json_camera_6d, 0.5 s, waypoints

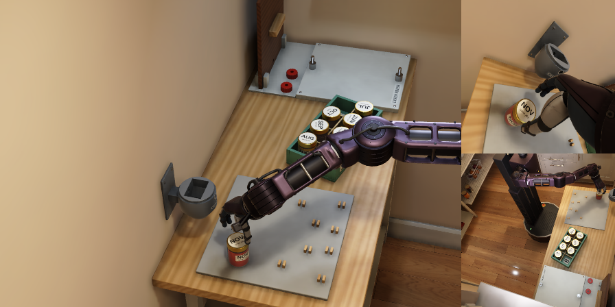R 15 179 1763, 5 75 66, -61 -50 61, 63, tips 13 1 104, 20 77 105, 5 77 105, -8 34 55, -17 33 50. Base. Camera 1417, -4 -75 -66
{"arm": {"position": [0.015, 0.179, 1.763], "rotation": [-0.789, 0.438, -0.432, -0.613, -0.502, 0.611], "gripper": 0.063, "thumb": [0.013, 0.001, 0.104], "index": [0.020, 0.077, 0.105], "middle": [0.005, 0.077, 0.105], "ring": [-0.008, 0.034, 0.055], "little": [-0.017, 0.033, 0.050]}, "base": [0.000, 0.000, 0.000]}

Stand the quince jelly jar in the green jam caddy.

{"arm": {"position": [0.015, 0.185, 1.769], "rotation": [-0.784, 0.437, -0.441, -0.619, -0.498, 0.607], "gripper": 0.063, "thumb": [0.013, 0.003, 0.104], "index": [0.020, 0.077, 0.105], "middle": [0.005, 0.077, 0.105], "ring": [-0.008, 0.034, 0.055], "little": [-0.017, 0.033, 0.050]}, "base": [0.000, 0.000, 0.000]}
